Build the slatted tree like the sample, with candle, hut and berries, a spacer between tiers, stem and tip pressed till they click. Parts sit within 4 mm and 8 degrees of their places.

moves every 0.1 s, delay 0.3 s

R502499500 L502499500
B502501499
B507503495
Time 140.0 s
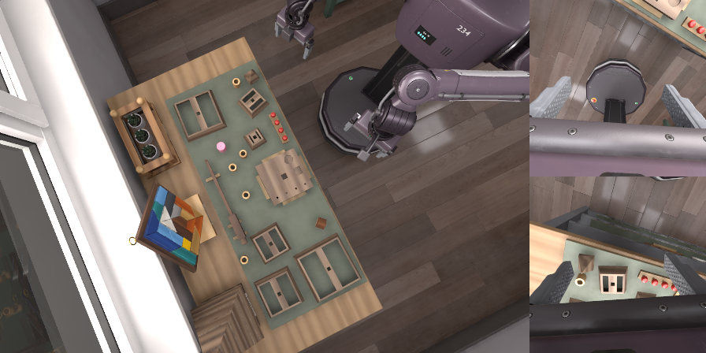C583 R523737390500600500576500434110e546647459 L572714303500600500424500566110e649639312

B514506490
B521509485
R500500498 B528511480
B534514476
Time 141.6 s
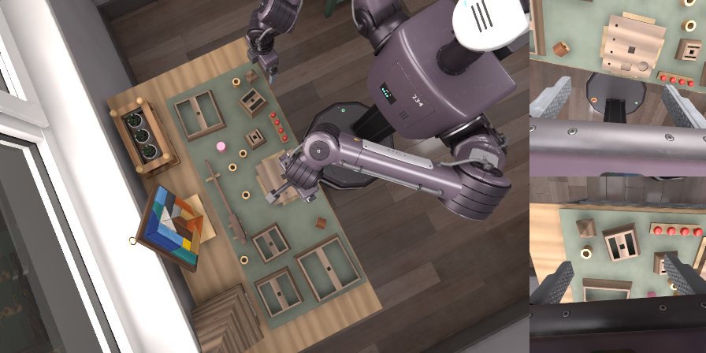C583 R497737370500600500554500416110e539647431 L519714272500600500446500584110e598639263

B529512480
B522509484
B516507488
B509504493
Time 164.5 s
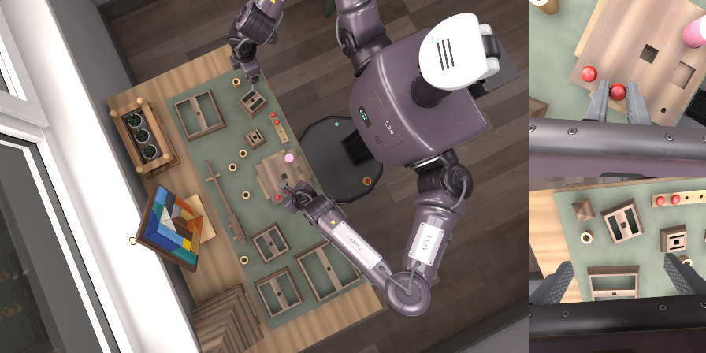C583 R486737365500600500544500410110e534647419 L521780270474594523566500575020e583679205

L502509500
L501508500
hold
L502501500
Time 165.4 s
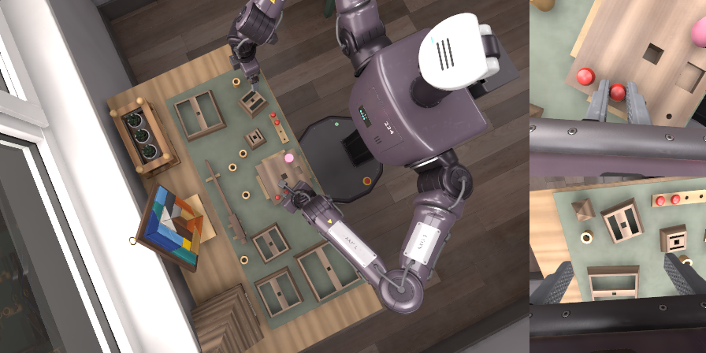C583 R486737365500600500544500410110e534647419 L521785270473594522566501575020e581682205

L500479509501501501516e499488503
L498479524502504502500e491490508
L496484537503506502500
L495488545503508502500
L495491548503508502500
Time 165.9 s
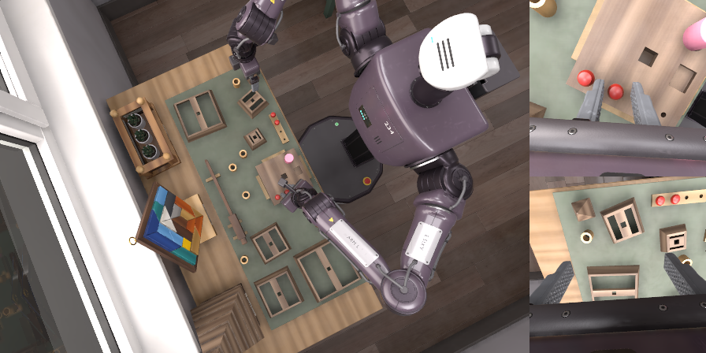C583 R485737365500600500544500410110e534646419 L520780272473594522566501575036e581679206

L495493549504508502500e473501522
L495495549504508503500
L496497548504508503500
L496499548504508502500
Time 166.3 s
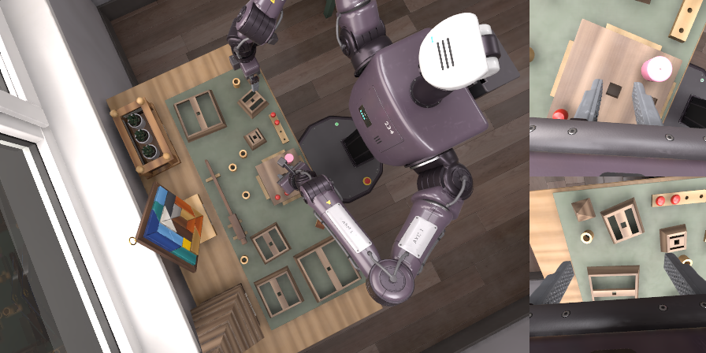C583 R485737365500600500544500410110e534647419 L518775290473592529574500567036e571678212

L495501548504508503500e476508529
L495504548503507503500e477507531
L496505547503507503500e479512531
L496504545504507503500e483513528
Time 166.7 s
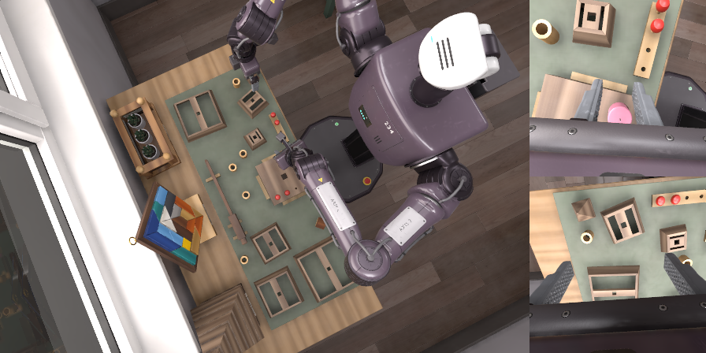C583 R486737365500600500544500410110e534647419 L516774309474589537581499559036e560681223

L497503536503506502500e487511524
L499503526502505501500e491507519
L500501513
hold
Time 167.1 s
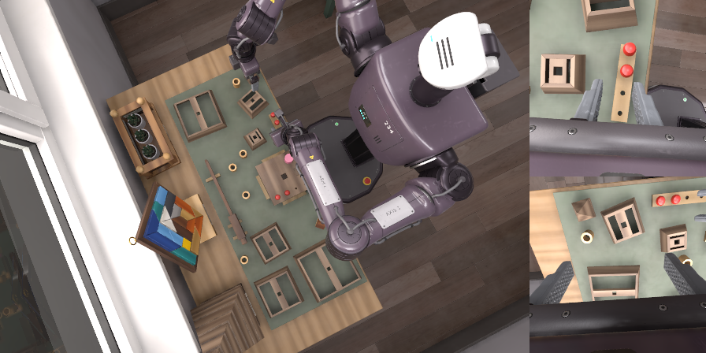C583 R485737365500600500544500410110e534647419 L512776333475586545588500548036e550685237

hold
L501499499
L501501500
L501507500
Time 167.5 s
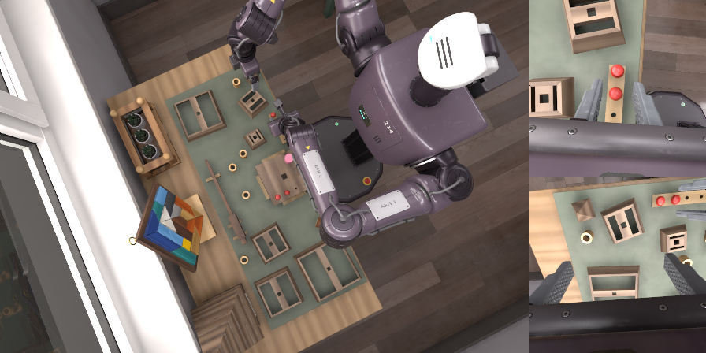C583 R486737365500600500544500410110e534647419 L511777341477585547590500544036e548687242

L502514499
L502519499
L501521499
L501520499
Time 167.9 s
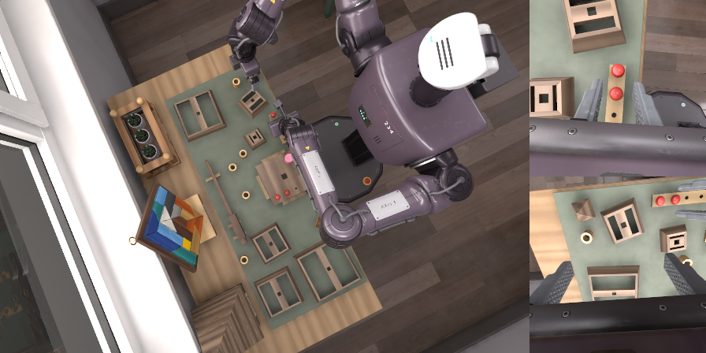C583 R486737365500600500544500410110e534647419 L511778340477585547590500544036e548688242

L501515500
L501508499
hold
hold
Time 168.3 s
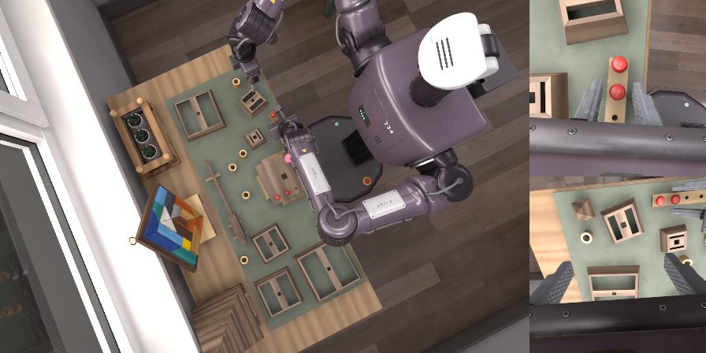C583 R485737365500600500544500410110e534647419 L511786340477585547590500544036e547694243

L502499500500500500477
hold
hold
hold
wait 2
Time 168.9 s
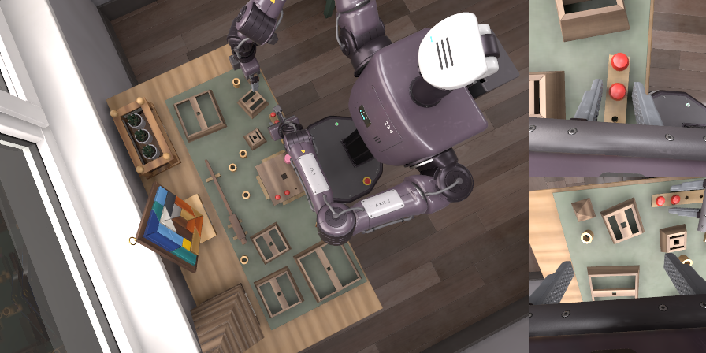C583 R486737365500600500544500410110e534647419 L512790340477585547590500544036e547695244

L501497499
L501488499500500501491e499491499
Re498499499 L501478500e501485498
L501472500500500500500e502483496
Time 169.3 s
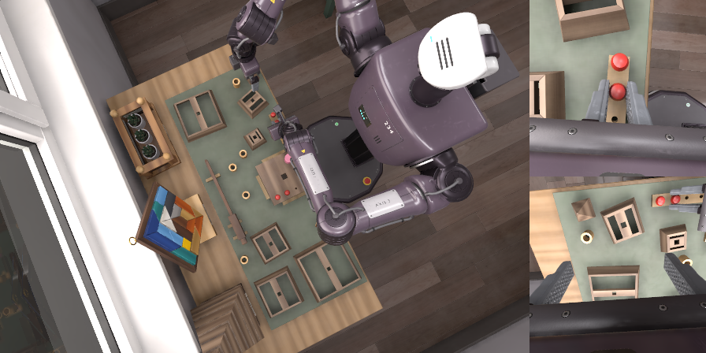C583 R486737365500600500544500410110e534647419 L512790340477585547590500544020e547695244

L503471497e504483492
L505475483e509482482
L509481468
L512485458
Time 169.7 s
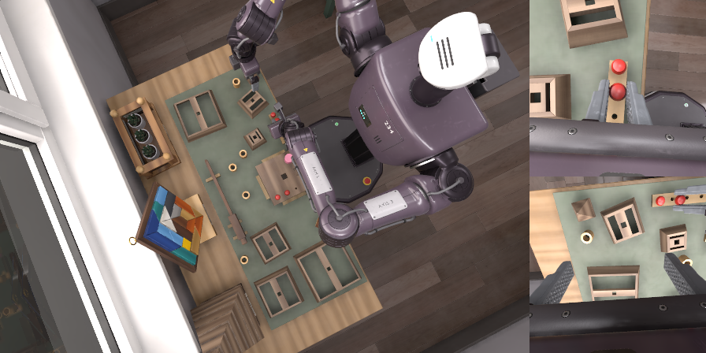C583 R485737365500600500544500410110e534646419 L512783340476585547590501544020e548690242

L514487453e527488460
L515490451e531488461
L515492451e535492461
L514495451e538494463
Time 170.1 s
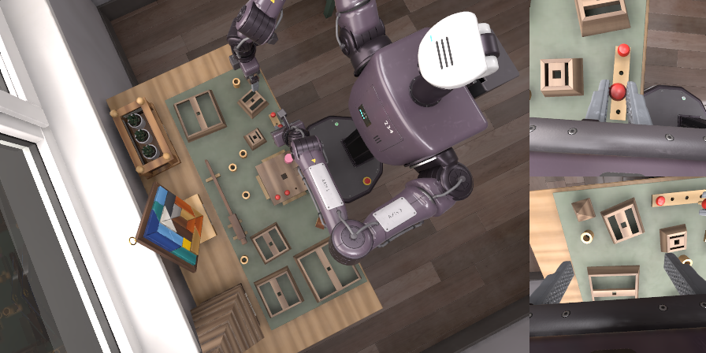C583 R485737365500600500544500410110e534647419 L515772328476585547590500544020e554683230

L514497451e539495469
L514499451e541497472
L514500451e544499473
L514501452e544500477
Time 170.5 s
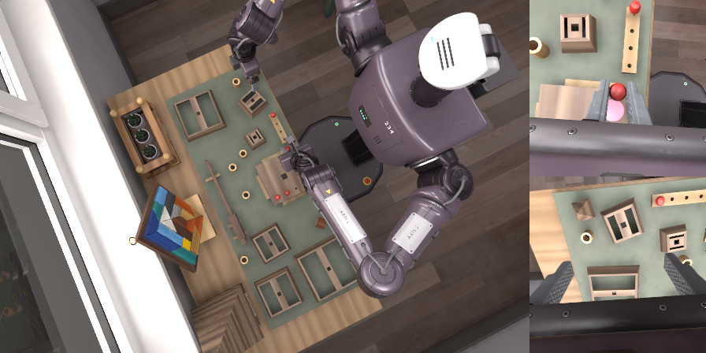C583 R486737365500600500544500410110e534647419 L520769309476585547590500544020e570679213

L514503455e541502482
L510512466e527506489
L506521480e511515494
L502524491e501519496
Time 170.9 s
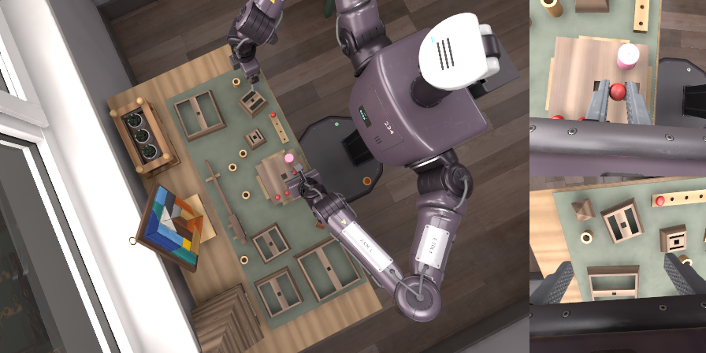C583 R486737365500600500544500410110e534647419 L527769285476585547590500544020e590678202

L501522497e496517499
L501513500
hold
hold
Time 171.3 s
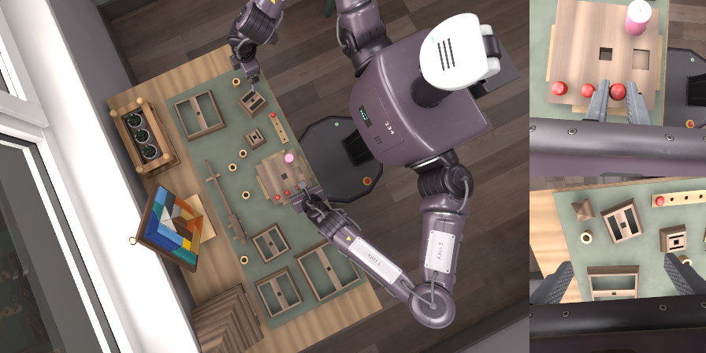C583 R486737365500600500544500410110e534646419 L530777275477585547590500544020e597683198

hold
L501501500
L501503500
L501506501500500499500
